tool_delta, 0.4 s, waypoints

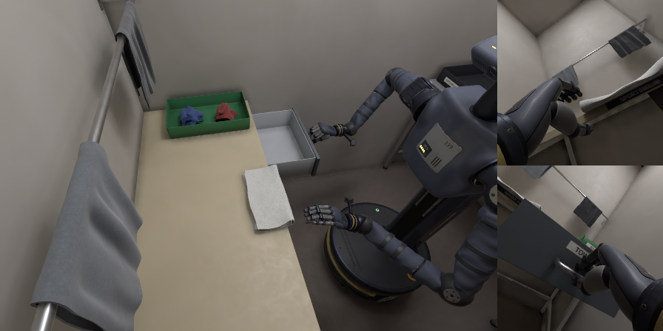R 320 933 963, -81 57 -16, -56 -82 -11, 5, tips 16 32 124, 22 51 125, 5 52 124, -13 52 122, -27 49 109. L 218 832 463, -97 26 -3, 25 97 5, 63, tips 15 -8 124, 21 -85 126, 4 -86 125, -13 -86 122, -27 -88 109. Base. Camera 1636, 0 76 65, 100 0 0

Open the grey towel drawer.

R499500500500500501516t499493500i501514501m500511501r500510499l500513500 L500500500500500500499t500500500i500500500m500500500r500500500l500500500 B500500500
